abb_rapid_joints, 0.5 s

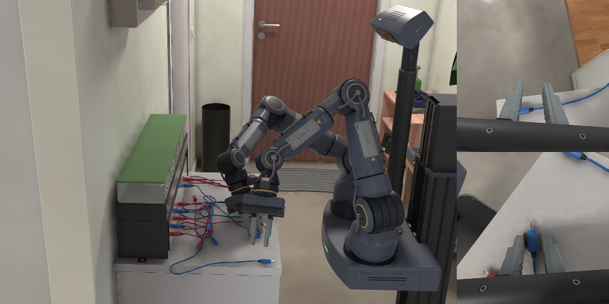R joints -6 62 45 79 -23 63 -75, 411 150 16, -35 46 -82, 80 61 0, 22. L joints -71 49 -90 115 -4 43 69, 405 325 81, 11 56 -82, 98 -20 -1, 25. Torso joints 346. Base. Camera 471 1699 858, 1 -93 -36, -100 -2 1
T_ROB_R: MoveAbsJ [-5.9,62.5,45.1,79.2,-22.6,62.8,-75.2], vmax, fine, tool0;
T_ROB_R: g_MoveTo 22.2;
T_ROB_L: MoveAbsJ [-70.6,48.6,-90.3,114.7,-3.6,43.3,69.3], vmax, fine, tool0;
T_ROB_L: g_MoveTo 24.6;
Set_torso [346.2];
Set_base [0.0,0.0,0.0];

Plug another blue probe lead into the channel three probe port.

T_ROB_R: MoveAbsJ [-5.7,61.0,45.3,79.7,-22.0,62.8,-73.9], vmax, fine, tool0;
T_ROB_R: g_MoveTo 0.5;
T_ROB_L: MoveAbsJ [-70.7,48.5,-90.4,114.8,-3.6,43.3,69.3], vmax, fine, tool0;
Set_base [0.1,0.0,0.0];
